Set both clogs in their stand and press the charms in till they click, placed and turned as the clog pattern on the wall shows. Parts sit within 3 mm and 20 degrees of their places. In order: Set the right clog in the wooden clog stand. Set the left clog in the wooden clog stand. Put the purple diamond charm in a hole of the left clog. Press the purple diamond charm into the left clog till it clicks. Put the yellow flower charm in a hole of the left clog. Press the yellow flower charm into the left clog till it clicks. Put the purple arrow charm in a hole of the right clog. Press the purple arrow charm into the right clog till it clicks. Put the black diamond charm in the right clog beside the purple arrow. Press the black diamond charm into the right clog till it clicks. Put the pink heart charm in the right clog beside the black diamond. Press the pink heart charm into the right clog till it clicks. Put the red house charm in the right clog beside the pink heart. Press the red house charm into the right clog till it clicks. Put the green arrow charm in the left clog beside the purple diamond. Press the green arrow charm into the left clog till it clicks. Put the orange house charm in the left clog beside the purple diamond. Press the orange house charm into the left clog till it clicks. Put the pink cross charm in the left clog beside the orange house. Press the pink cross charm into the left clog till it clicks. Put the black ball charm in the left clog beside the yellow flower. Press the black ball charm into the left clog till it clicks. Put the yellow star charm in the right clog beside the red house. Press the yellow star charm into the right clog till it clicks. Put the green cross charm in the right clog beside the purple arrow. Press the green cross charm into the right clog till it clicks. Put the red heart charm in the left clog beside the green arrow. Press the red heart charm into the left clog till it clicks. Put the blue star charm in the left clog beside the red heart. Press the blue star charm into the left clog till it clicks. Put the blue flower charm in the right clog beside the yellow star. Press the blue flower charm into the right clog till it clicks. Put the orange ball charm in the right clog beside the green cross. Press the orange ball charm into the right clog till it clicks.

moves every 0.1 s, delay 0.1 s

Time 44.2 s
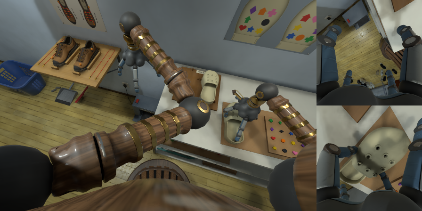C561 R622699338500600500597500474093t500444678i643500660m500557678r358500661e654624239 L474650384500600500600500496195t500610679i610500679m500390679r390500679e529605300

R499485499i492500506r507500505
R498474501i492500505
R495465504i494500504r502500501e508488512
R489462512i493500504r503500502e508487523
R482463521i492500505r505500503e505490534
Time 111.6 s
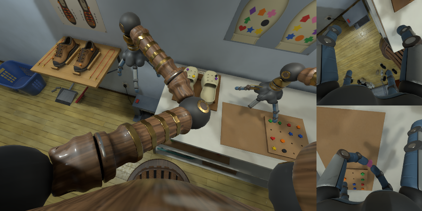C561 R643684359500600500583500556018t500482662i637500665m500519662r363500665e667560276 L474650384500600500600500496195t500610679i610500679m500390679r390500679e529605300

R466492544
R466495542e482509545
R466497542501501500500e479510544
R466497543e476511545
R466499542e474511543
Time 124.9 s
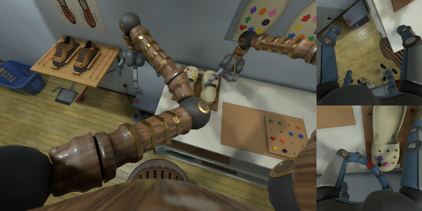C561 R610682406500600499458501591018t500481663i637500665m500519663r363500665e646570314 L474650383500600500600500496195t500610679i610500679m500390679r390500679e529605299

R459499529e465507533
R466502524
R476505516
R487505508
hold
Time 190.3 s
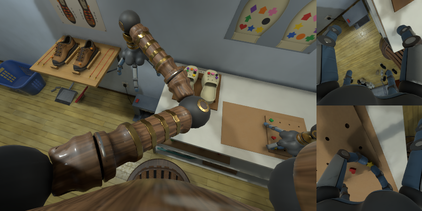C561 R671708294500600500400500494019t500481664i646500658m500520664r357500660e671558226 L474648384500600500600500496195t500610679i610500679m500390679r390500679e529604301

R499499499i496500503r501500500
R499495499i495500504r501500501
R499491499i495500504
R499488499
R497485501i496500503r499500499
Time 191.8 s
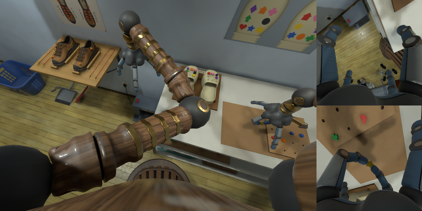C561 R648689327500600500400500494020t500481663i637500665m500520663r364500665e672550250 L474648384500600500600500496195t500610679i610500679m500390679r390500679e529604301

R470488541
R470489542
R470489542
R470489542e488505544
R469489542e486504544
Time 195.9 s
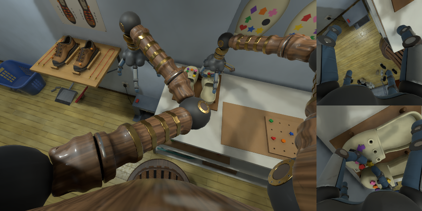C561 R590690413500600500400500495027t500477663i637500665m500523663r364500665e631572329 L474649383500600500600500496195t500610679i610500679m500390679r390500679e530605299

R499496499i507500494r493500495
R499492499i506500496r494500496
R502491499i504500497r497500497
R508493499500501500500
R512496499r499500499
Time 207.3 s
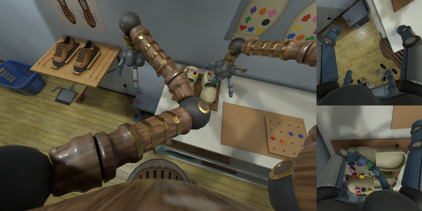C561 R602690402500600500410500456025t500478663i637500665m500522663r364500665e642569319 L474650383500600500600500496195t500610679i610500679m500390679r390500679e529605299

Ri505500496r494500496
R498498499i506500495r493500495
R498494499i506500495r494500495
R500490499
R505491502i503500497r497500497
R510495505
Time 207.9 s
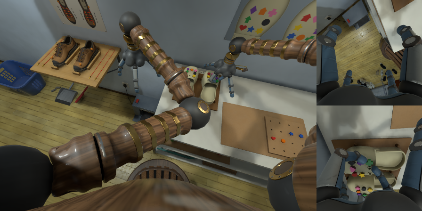C561 R602688401500600500410500456027t500477663i645500659m500524663r356500659e642568318 L474650383500600500600500496195t500610679i610500679m500390679r390500679e530605299

R511499505
R508501504i504500496
R503504501i505500496
R499507499500499499500
R497508498
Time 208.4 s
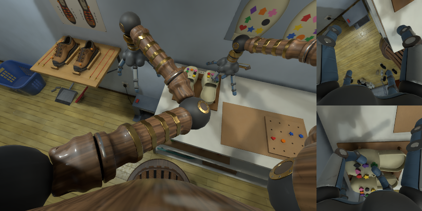C561 R606688404499600500410499456027t500477663i644500659m500523662r354500657e642570318 L474650383500600500600500496195t500610679i610500679m500390679r390500679e529605299

R497509498i501500499
R498510498
R499509498m500504506
R500508499m500506507
Rm500507509e496504504
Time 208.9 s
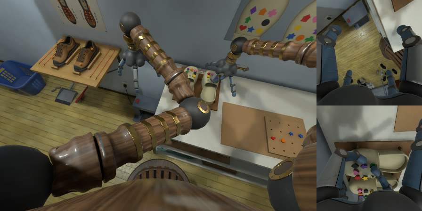C561 R605690404499600500411499455023t500477663i646500657m500519657r354500657e642571319 L474650384500600500600500496195t500610679i610500679m500390679r390500679e530605300

Rm499508510
Rm499509511
R501506498t500499500m499511512
R501498498m498513513
R501489497t500499500m498514513
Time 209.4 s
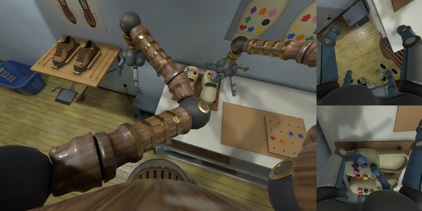C561 R605689405499600500411499455023t500477663i646500657m501520658r354500657e642570320 L474649384500600500600500496195t500610679i610500679m500390679r390500679e530605300

R503482491m499513510e505486496
R509477483m500510506
R518481471m501498497
R525490462m501493493e525490469
R530498458m501492493e524492466 Le499500501
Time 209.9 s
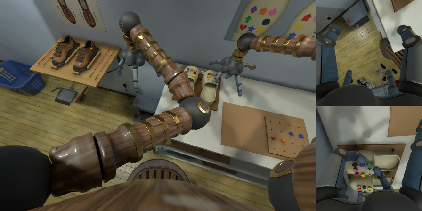C561 R610681397501600500411501455037t500476663i646500657m499533671r354500657e648562311 L474649383500600500600500496195t500610679i610500679m500390679r390500679e530605299

R531501458m501495495e523495465
R530504457e521497465
R530504457500501500500m500499499e519496465
R530503457e518497463
R530504456e516498463
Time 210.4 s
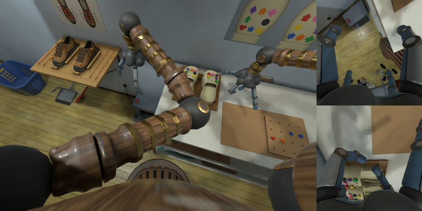C561 R627683374500600501410501455030t500476663i646500657m500525663r354500657e661557291 L474650384500600500600500496195t500610679i610500679m500390679r390500679e529605300

R530506456e514498463
R530508457499500500500
R530509458
R529511458e509502465
R529512458e507501467
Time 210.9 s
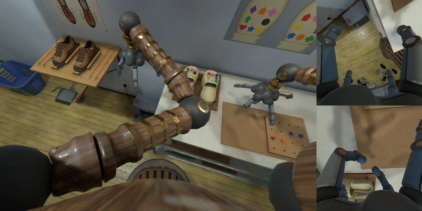C561 R645687349500600500410500456029t500476663i646500657m500525663r354500657e670555265 L474649384500600500600500496195t500610679i610500679m500390679r390500679e529605300

R529512459
R529512458
R529512458500501500500
R530513458e502503469
R529513459
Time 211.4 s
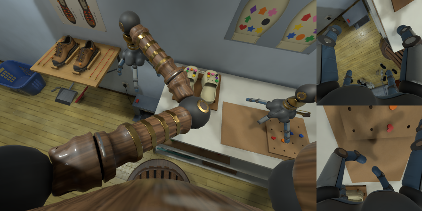C561 R660693329500600500410500456029t500476663i646500657m500525663r354500657e672556249 L474649384500600500600500496195t500610679i610500679m500390679r390500679e529605300

R528513460
R525514464
R518514473
R510512485
R503506494
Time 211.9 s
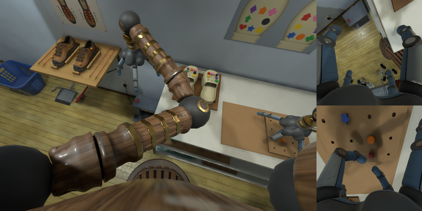C561 R674701310500600500410500456029t500476663i646500657m500525663r354500657e672559234 L474649384500600500600500496195t500610679i610500679m500390679r390500679e529605301

hold
R499499499
hold
R499500498
R499504498
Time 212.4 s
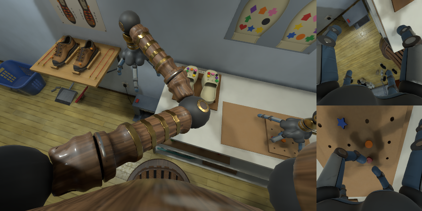C561 R675703308500600500410500456029t500476663i646500657m500525663r354500657e672560233 L473649384500600500600500496195t500610679i610500679m500390679r390500679e529605301

R499509498
R500511499e501509507 Le499500500
R500509499
R499507499
R498505499
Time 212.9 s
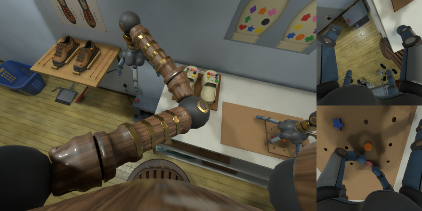C561 R676708308500600500410500456029t500476663i646500657m500525663r354500657e672563234 L473649384500600500600500496195t500610679i610500679m500390679r390500679e529605301

hold
hold
hold
R499499500t500503500m500497500
Rt500505500m500495500
R499499500t500505500m500495500
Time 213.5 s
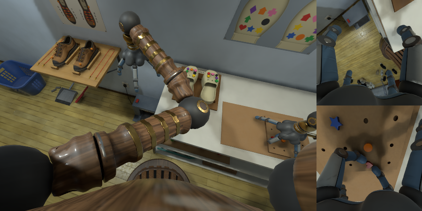C561 R675710308500600500410500456027t500477663i646500657m500524663r354500657e672565234 L474649384500600500600500496195t500610679i610500679m500390679r390500679e529605301

Rt500505500m500495500
Rt500505500m500495500
Rt500502500m500498500
Rt500501499i497500502m500498498r502500502
R500499499i496500504r504500504
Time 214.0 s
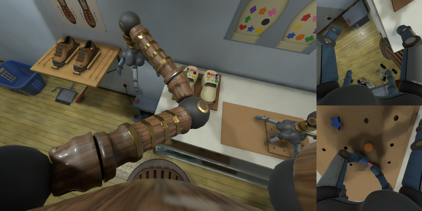C561 R675710308500600500410500456017t500482664i646500658m500519664r354500658e672565234 L474649384500600500600500496195t500610679i610500679m500390679r390500679e529605301

R499495499i494500505r505500505
R499490499i494500505r507500505
R499487500i496500503r503500503
R496484501i496500503
R487478509r502500501
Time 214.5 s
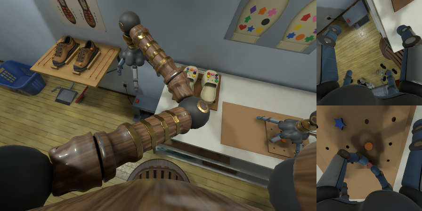C561 R675705309500600500410500456017t500482663i638500664m500519663r360500663e672561233 L473649384500600500600500496195t500610679i610500679m500390679r390500679e529605301

R479473517r502500501
R469476526e501488523
R462481532r501500501e501491531
R459485535e500496535
R458487535e499500535
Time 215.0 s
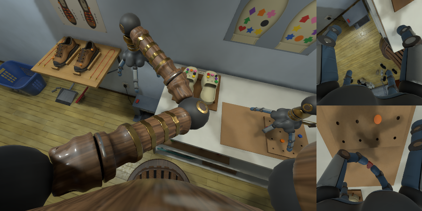C561 R661696321500600500410500456017t500482663i637500665m500519663r363500664e672557242 L474651384500600500600500496195t500610679i610500679m500390679r390500679e529606300

R458487535e497501538
R459486535
R457487534
R458487534500501500500
R458489535
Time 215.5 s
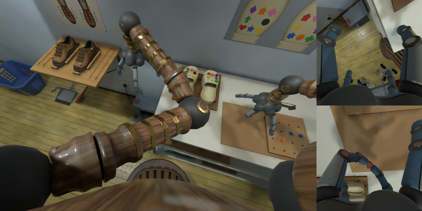C561 R639688341501600500410500457017t500482663i637500665m500519663r364500665e671554261 L474649384500600500600500496195t500610679i610500679m500390679r390500679e529605300

R458490535e489505543
R458490535e486504545
R458491536e485506543
R458493535e483509542
R457494535501500501500t500501498m500499500e480509543
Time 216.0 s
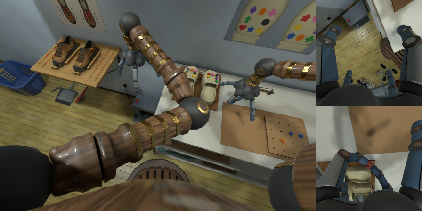C561 R614683363501600500410500457017t500482663i637500665m500519663r364500665e662557289 L474649384500600500600500496195t500610679i610500679m500390679r390500679e529605300

R457495535
R458496535
R458498535
R458498536e470510542
R457497536e466508543
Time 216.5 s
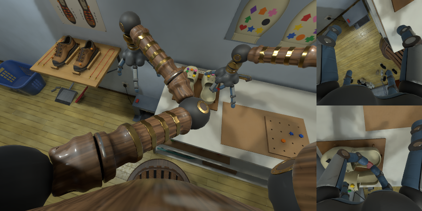C561 R591682383500600500410500457018t500482662i637500665m500520663r364500665e649562311 L474649384500600500600500496195t500610679i610500679m500390679r390500679e529605300

R457497535
R458498535
R458498535501501500500e463511534
R458498535e459510535
R457497535t500501500m500498498e457511532 Le500499502
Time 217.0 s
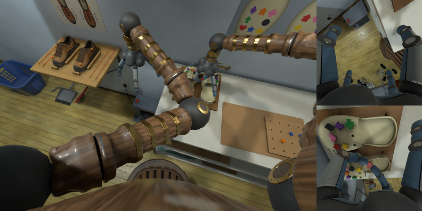C561 R571682400500600499409500458018t500482662i637500665m500520663r364500665e634567326 L474650383500600500600500496195t500610679i610500679m500390679r390500679e529606299

R458499534e457513529
R463498532
R472504523
R482506514
R492503505
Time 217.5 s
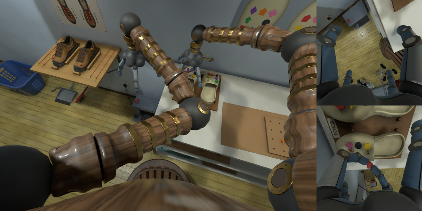C561 R553683417500600499409500458018t500482663i637500665m500519662r364500665e614572340 L474650383500600500600500496195t500610679i610500679m500390679r390500679e530605299

R498500500
hold
hold
R500505499500499500500
R500510499500498500500
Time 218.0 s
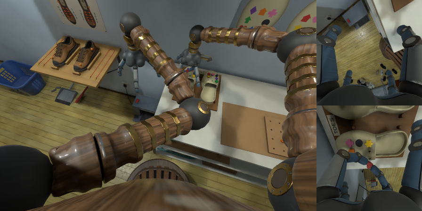C561 R551683418500600500409500458018t500482663i637500665m500519662r364500665e611573341 L474650383500600500600500496195t500610679i610500679m500390679r390500679e530605299

R500511499
R500509499
R500507499500499499500
R499505498e493503503
R498503499
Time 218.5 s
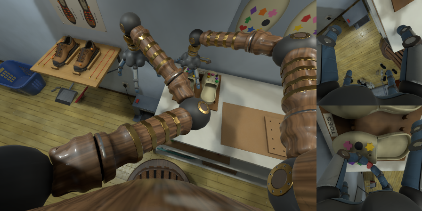C561 R552689418500600500410500456018t500482663i637500665m500519662r364500665e610577341 L474650383500600500600500496195t500610679i610500679m500390679r390500679e530605299

R498503499
hold
hold
hold
Rm500499500
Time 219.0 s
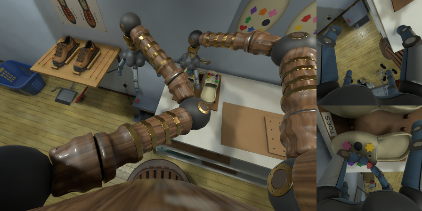C561 R552690418500600500410500456018t500482663i637500665m500519662r364500665e610577342 L474650383500600500600500496195t500610679i610500679m500390679r390500679e530605299

Rt500501500
Rt500499500m500501500
Rt500498500
Rt500497500m500502500
hold
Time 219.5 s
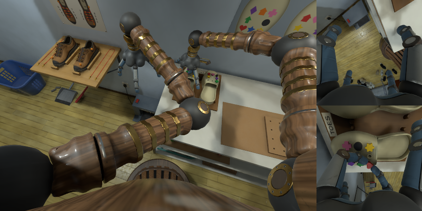C561 R552690418501600500410500456021t500480663i637500665m500521663r364500665e610577342 L474650383500600500600500496195t500610679i610500679m500390679r390500679e530605299

hold
hold
R499498499
R499494499
R500490499t500499500i504500497r496500497
R503491501i506500495r493500495
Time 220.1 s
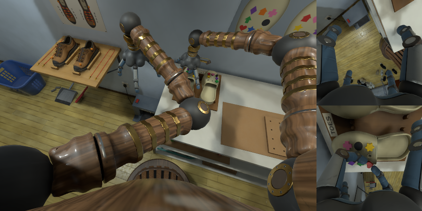C561 R552689418501600500410500456023t500479663i637500665m500522663r364500665e610577341 L474650383500600500600500496195t500610679i610500679m500390679r390500679e530605299

R507494504t500499500i507500494r492500494
R507498504i505500495r494500495
R505501503i504500497r497500497
R502505501
R499507499r498500498
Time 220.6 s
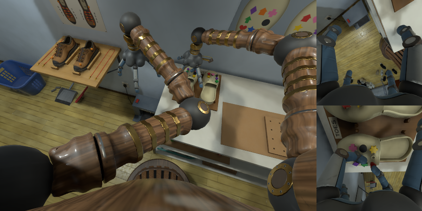C561 R555688420500600500410500456024t500478663i646500657m500522663r357500660e611577341 L474650383500600500600500496195t500610679i610500679m500390679r390500679e530605299

R497508497r496500496
R497510497m500502502
R498510498
R499510499m500506507e494505502
Rm500508509
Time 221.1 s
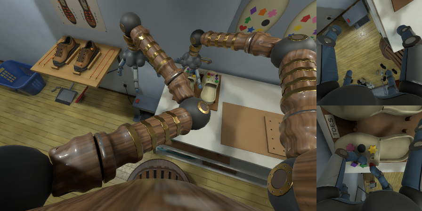C561 R554690420500600500410500456019t500478663i646500658m500517656r357500660e610579342 L474650384500600500600500496195t500610679i610500679m500390679r390500679e530605300

Rm500510511
Rm499511512
Rm499513513
R501506498t500496500m499518514
R501498498m499520514
R502489497m499522514
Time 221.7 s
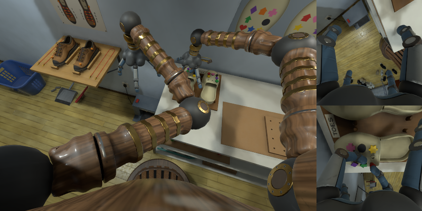C561 R554689420500600500410500456021t500477663i646500658m501518658r357500660e610577342 L474649384500600500600500496195t500610679i610500679m500390679r390500679e530605300

R506481492m499521512
R514477486500501500500e519482491
R528480477500502500500m500497497
R538489471m501489492
R544497468500501500500m501487492e538495475
